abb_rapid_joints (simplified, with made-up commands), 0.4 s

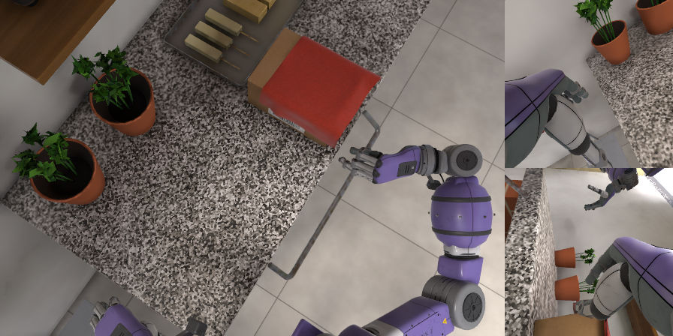R joints 159 136 -94 83 149 -88 -125, 250 -580 86, 92 0 -40, 20 87 46, 17, tips 15 24 125, 15 69 126, 6 43 74, -10 40 66. L joints 157 11 -79 108 90 -101 97, 414 -74 195, 0 0 -100, -100 0 0, 96, tips 15 12 123, 21 -106 124, 4 -106 125, -13 -107 122. Torso joints 308. Camera 264 -212 1023, 15 -24 -96, -84 -54 0
T_ROB_R: MoveAbsJ [158.9,135.5,-93.7,83.0,149.0,-88.2,-125.4], v10, fine, tool0;
T_ROB_R: g_MoveTo 16.8;
T_ROB_R: Set_thumb [15.0,24.5,124.6];
T_ROB_R: Set_index [15.2,69.2,125.6];
T_ROB_R: Set_middle [6.3,43.2,74.0];
T_ROB_R: Set_ring [-9.9,40.3,66.0];
T_ROB_L: MoveAbsJ [157.2,11.2,-79.1,108.1,89.6,-100.9,96.6], v10, fine, tool0;
T_ROB_L: g_MoveTo 96.0;
T_ROB_L: Set_thumb [15.1,12.0,123.1];
T_ROB_L: Set_index [21.1,-105.7,124.2];
T_ROB_L: Set_middle [4.0,-106.2,125.3];
T_ROB_L: Set_ring [-12.5,-106.9,121.6];
Set_torso [308.2];

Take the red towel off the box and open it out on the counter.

T_ROB_R: MoveAbsJ [162.2,140.1,-102.5,90.1,155.3,-80.3,-136.1], v150, fine, tool0;
T_ROB_R: Set_thumb [15.1,23.6,124.2];
T_ROB_R: Set_index [15.0,68.8,125.5];
T_ROB_R: Set_middle [6.2,43.3,74.9];
T_ROB_R: Set_ring [-9.6,40.2,66.4];
T_ROB_L: MoveAbsJ [157.1,11.2,-79.2,108.1,89.5,-100.8,96.6], v10, fine, tool0;
Set_torso [309.5];
